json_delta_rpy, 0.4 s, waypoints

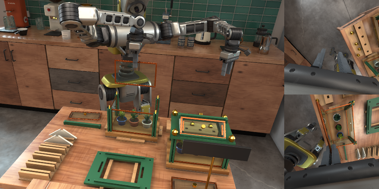R 280 -88 339, 0 -1 -100, 81 -59 1, 4. L 419 391 280, 0 0 -100, 20 -98 0, 36. Base. Camera 1246 -579 735, -78 43 -46, 46 88 5

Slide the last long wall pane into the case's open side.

{"right": {"position": {"x": -5.5, "y": 19.3, "z": -148.3}, "rotation": {"roll": 0.7, "pitch": -0.2, "yaw": 0.5}, "grip": 0.00}, "left": {"position": {"x": -0.1, "y": -0.3, "z": 0.2}}}
